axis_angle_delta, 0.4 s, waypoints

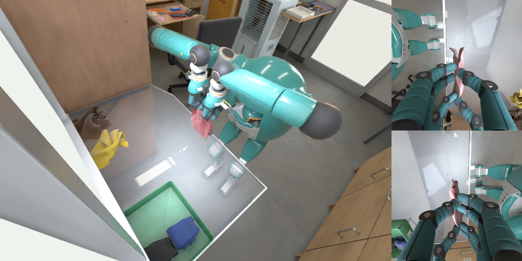R 347 -141 1003, -5 7 -100, -99 9 5, 0, tips 0 -3 145, 12 9 146, -12 7 148. L 350 -63 1003, -6 -6 -100, 99 -9 -6, 0, tips 0 8 146, 12 -8 146, -12 -7 147. Base. Camera 814 228 1574, -50 -38 -78, -71 69 12

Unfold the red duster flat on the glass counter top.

right position: 0.1 0.0 -0.6; rotation: 0.99 -0.11 0.00 4.0; thumb: 0.0 2.4 -1.5; index: 0.0 -1.7 -0.8; middle: 0.0 -2.1 -1.2
left position: 0.1 0.1 0.0; rotation: 0.89 0.44 0.12 0.1; thumb: 0.0 -2.6 -1.5; index: 0.0 1.7 -0.8; middle: 0.0 1.9 -1.0
base: 0.0 0.0 0.0
